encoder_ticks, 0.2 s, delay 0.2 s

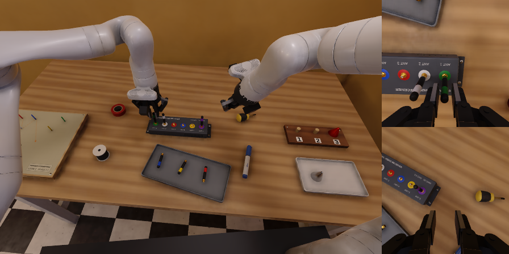R joints 19 9 0 115 -1 28 2, 500 -170 193, 44 17 -88, 35 -94 0, 27. L joints -7 61 -75 74 58 85 126, 568 109 101, 0 0 -100, 12 99 0, 18. Camera 50 -4 670, 61 -4 -79, -7 -100 0
2263,2147,2043,3359,2031,2369,2075,27,1966,2745,1199,2890,2709,3015,3478,18

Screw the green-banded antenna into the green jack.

2263,2147,2043,3359,2031,2369,2075,27,2018,2639,1413,2887,2530,2909,3247,18
